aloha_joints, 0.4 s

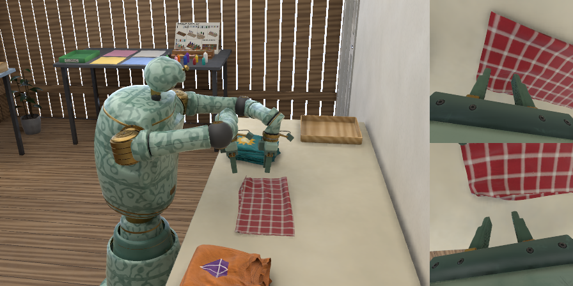R joints 112 -10 -99 96 -122 102 56, 391 108 81, 15 -6 -99, 30 -95 11, 39. L joints 91 36 -76 97 128 -117 -64, 519 149 77, -9 -10 -99, 29 -95 7, 41. Torso joints 222. Base. Camera 768 -1515 919, -25 88 -40, 97 26 -3
[1.584, 0.628, -1.319, 1.699, 2.227, -2.051, -1.111, 0.37, 1.948, -0.173, -1.727, 1.678, -2.135, 1.785, 0.979, 0.35, 0.222, 0.000, 0.000, 0.000]

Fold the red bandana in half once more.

[1.586, 0.627, -1.320, 1.701, 2.228, -2.051, -1.109, 0.37, 1.949, -0.171, -1.727, 1.682, -2.135, 1.785, 0.981, 0.35, 0.222, 0.037, 0.058, -0.059]
